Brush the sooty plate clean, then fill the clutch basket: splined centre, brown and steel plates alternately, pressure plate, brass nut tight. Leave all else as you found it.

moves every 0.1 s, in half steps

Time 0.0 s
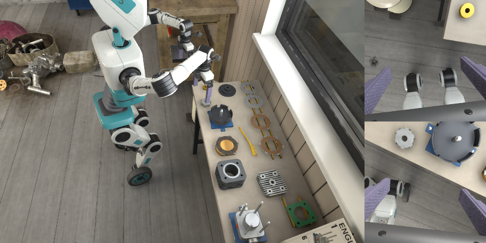C552 R533747494500600500541500409128e488674434 L513763574500600500541500409128e465713629

hold
R500496500 L500496500
R500482500e500484500 L500482500e500482500
R500466500e500466500 L500466500e500466500
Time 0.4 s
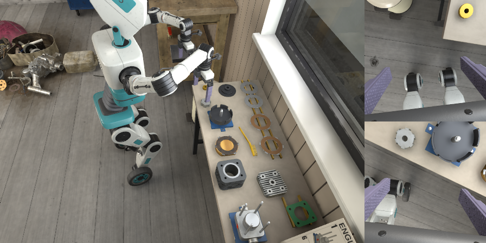C552 R533746494500600500541500409128e488672434 L513761574500600500541500409128e465711629

R500454500e500456500 L500454500e500456500
R500448500e498454500 L500448500e500454498
R500450500e498456500 L500450500e500454498
R500460500e500458500 L500460500e500460500
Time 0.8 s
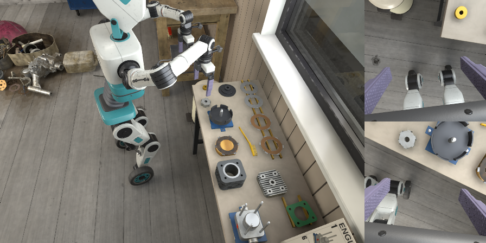C552 R533734494500600500541500409128e488663434 L513749574500600500541500409128e465701629

R500462500e500458500 L500462500e500460500
R500460500e500458500 L500460500e500458500
R500460500e500460500 L500462500e500460500
R500470500e502464500 L500472500e500466502
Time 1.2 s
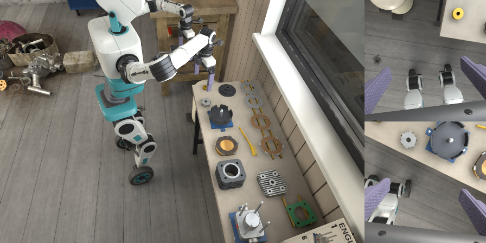C552 R533725494500600500541500409128e488653434 L513740574500600500541500409128e465692629

Re504478499 L500486500e500480502
hold
hold
R500498500 L500500500
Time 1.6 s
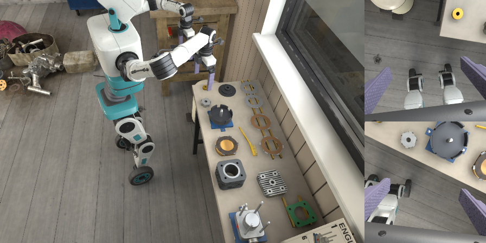C552 R533725494500600500541500409128e489651434 L513740574500600500541500409128e465690629

hold
hold
B500500497
B500500492
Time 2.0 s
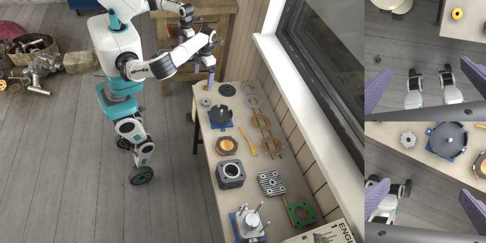C552 R533724494500600500541500409128e488651434 L513740574500600500541500409128e465690629

B500500485
B500500478
R500500498 B500500471
B500500465
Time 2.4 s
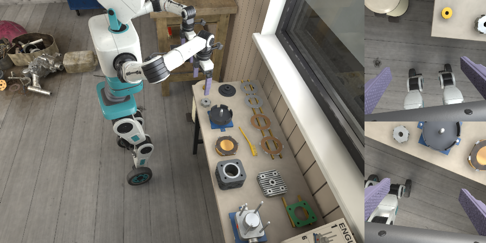C552 R530724484500600500534500406128e482651429 L516740566500600500534500406128e472690626

L500498498 B500500460
B500500454
B500500448
B500500443
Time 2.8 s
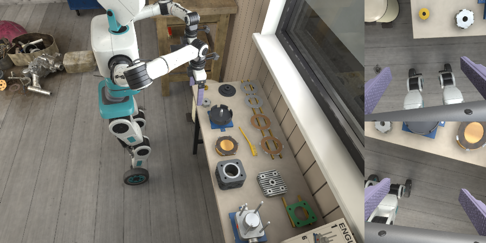C552 R523724470500600500522500402128e467651420 L520740552500600500522500402128e484689616

R500500498 L500500498 B500500439
B500500434
B500500430
B500500427
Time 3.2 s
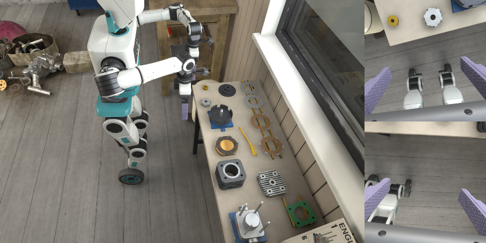C552 R509724449500600500502500400128e444651411 L522740530500600500502500400128e500689600

L500500500 B500500424
R498500500 B500500421
B500500419
B500500418
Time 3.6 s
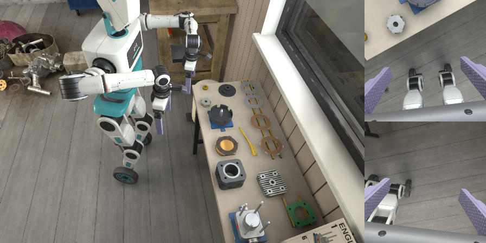C552 R483725425500600500475500403128e414651407 L517740501500600500475500403128e514689577

B500500417
L500500500 B500500416
B500500416
B500500417
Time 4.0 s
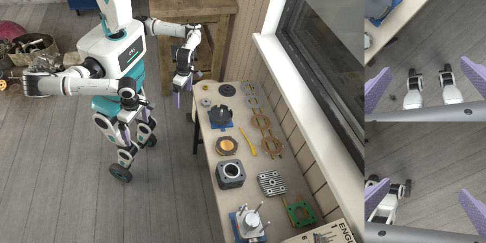C552 R457725412500600500454500411128e382651410 L508740478500600500454500411128e522690549

B500500418
B500500419
B500500421
B500500424
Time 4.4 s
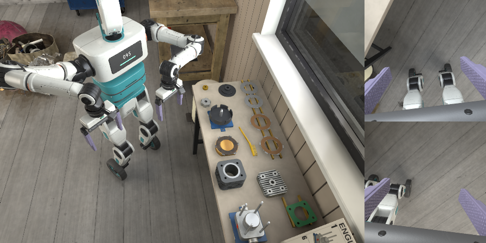C552 R423725404500600500431500427128e354651421 L490740453500600500431500427128e523690521

B500500428
B500500431
B500500435
B500500439
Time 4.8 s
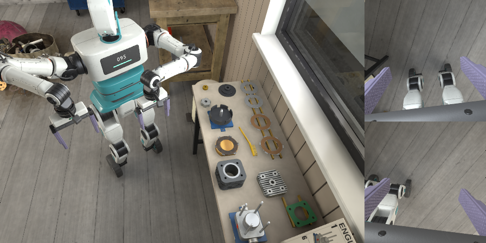C552 R397724405500600500418500443128e332651436 L472740439500600500418500443128e519690498

B500500444
B500500449
R502498500 B500500455
B500500461
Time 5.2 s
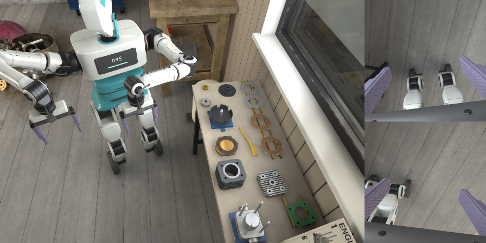C552 R380724408500600500411500455128e318651450 L459740431500600500411500455128e512689481

L502500500 B500500466
B500500472
B500500479
R502500500 B500500486
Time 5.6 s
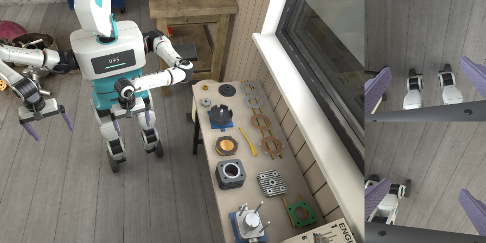C552 R369724411500600500407500463128e311651459 L450740428500600500407500463128e508689473

L502500502 B500500492
R502500500 B502500497
B510500500
B521500501
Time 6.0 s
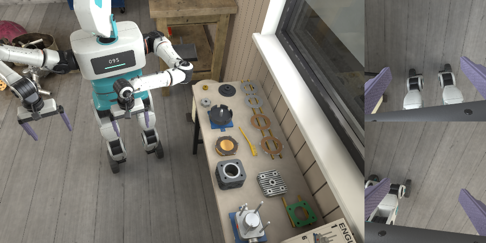C552 R369724410500600500407500464128e311651458 L450739425500600500407500464128e508690470

B533500501
B543500500
B552500500
B558500500
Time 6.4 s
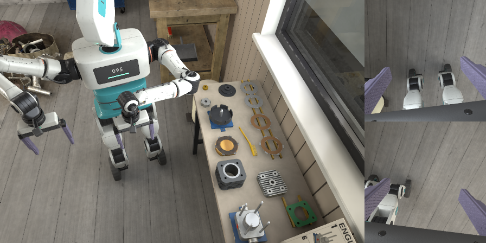C552 R376724391500600500407500464128e318651442 L457739406500600500407500464128e514690454

B562500500
B564500500
B564500500
B562500500
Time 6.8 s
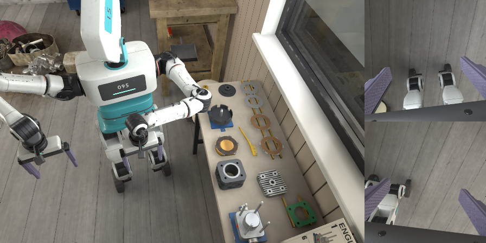C552 R386724364500600500407500464128e328651416 L467740380500600500407500464128e524690428

B558500500
B551500501
B543500501
B533500500
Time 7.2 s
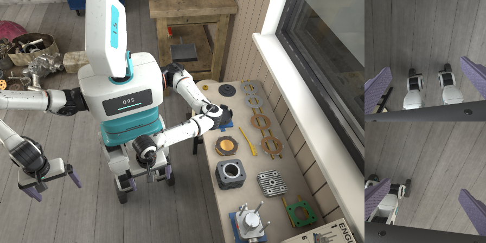C552 R394724344500600500407500464128e336651394 L475740360500600500407500464128e533690406

B522500500
B510500500
B503500504
B502500513
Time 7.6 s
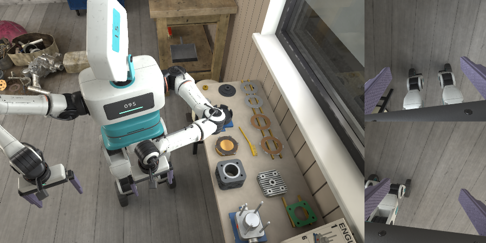C552 R397724340500600500407500463128e339651388 L478739356500600500407500463128e535690401

B506500526
R503502497 L503502497 B510500538
B512501549
R504500499 L502500502 B514501558
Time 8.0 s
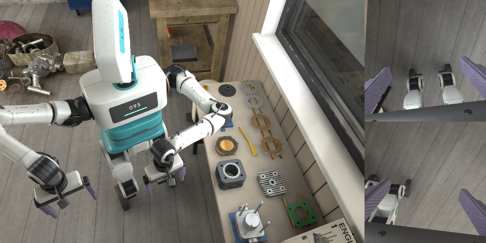C552 R414724331500600500412500452128e348651374 L492740358500600500412500452128e542690408

B516501566
L502500500 B518501571
B518501574
B518501576
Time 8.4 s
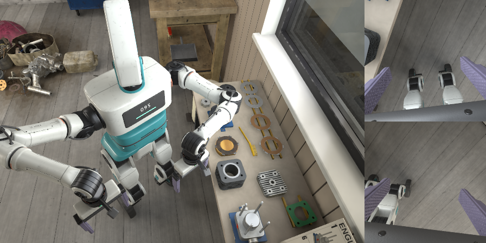C552 R442724323500600500423500436128e373650350 L514740364500600500423500436128e554690425

L500500502 B518501576
B517501572
B516501567
B515501561
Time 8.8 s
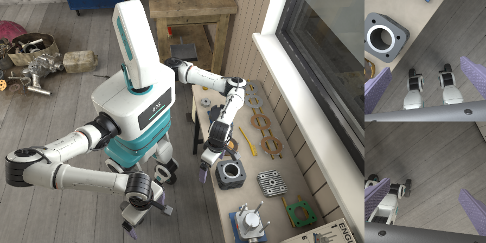C552 R479724320499600500441500419128e402650331 L539740378500600500441500419128e563690445

B513501552
B510501542
B507500531
R496500499 L498498498 B504500519
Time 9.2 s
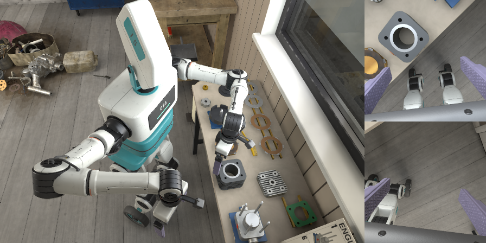C552 R497724322499600500451500413128e422650323 L550740387500600500451500413128e566690457

hold
L498500498
hold
hold
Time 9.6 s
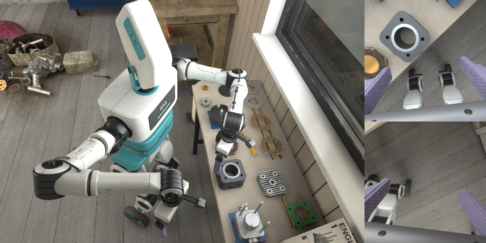C552 R497724322500600500452500413128e423651323 L550740387500600500452500413128e566690458

R500500500 L500500500
hold
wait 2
B498500500
B489500500
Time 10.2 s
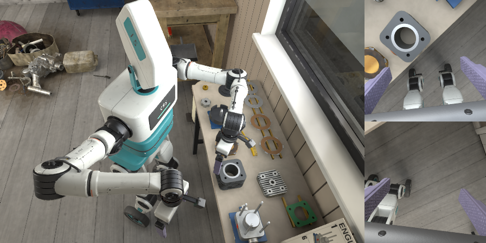C552 R497724322500600500452500413128e422651323 L550740387500600500452500413128e565690458

B475500500
B465500500
B466500499
B479500499
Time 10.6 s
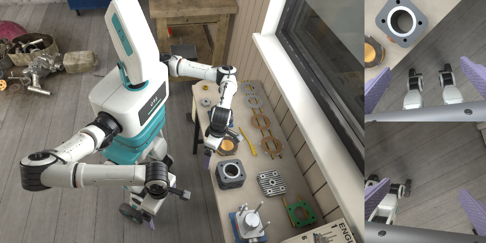C552 R485724329500600500451500413128e411651329 L538739393500600500451500413128e554690464

hold
hold
hold
hold
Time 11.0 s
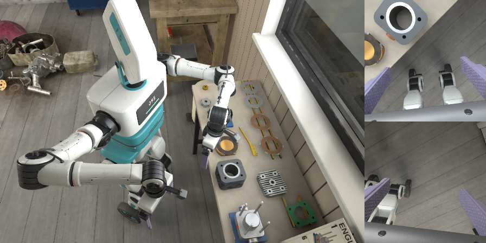C552 R485725329500600500451500413128e410651330 L537740393500600500451500413128e553690465

hold
hold
hold
L513508512500504500460e505492515
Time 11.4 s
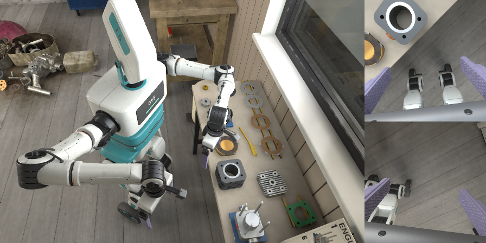C552 R485724329500600500451500413128e410651330 L537740393500600500451500413128e553690465

L526518525500510500460e511488534
L544528542500514500460e520506553
L557538555500518500500e523518567
L564544562500522500460
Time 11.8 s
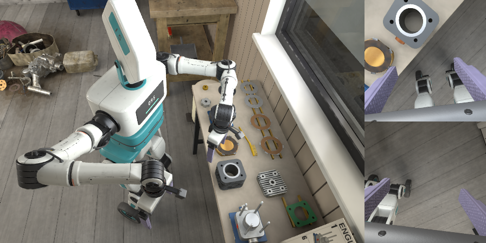C552 R485724329500600500451500413128e410651330 L544744400500600500444500417105e557690475

L567546563500524500460
L567546565500524500460
L567546565500522500472
L567546563502522500500
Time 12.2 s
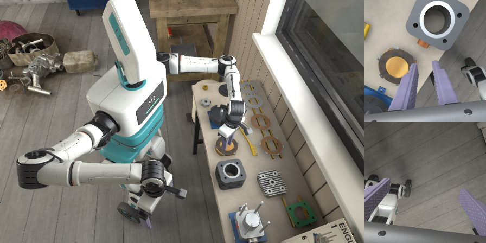C552 R485724329500600500451500413128e410651330 L559754414500600499430499428027e560697491

L569546563502522500500
L567544563500524500500
L567544565500524500500e495514554
L567546565500522498500e494516548
